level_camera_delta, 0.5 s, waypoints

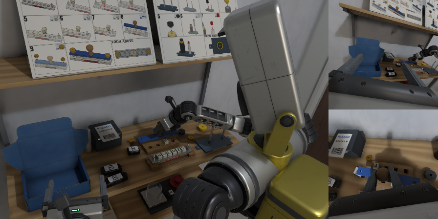R 37 671 929, -50 76 41, 64 0 77, 33. L -173 512 447, -26 7 96, 97 4 26, 110. Base. Camera 774, 5 52 85, 100 -9 0

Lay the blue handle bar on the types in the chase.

R557486421500497500490 L500500500 B500500500
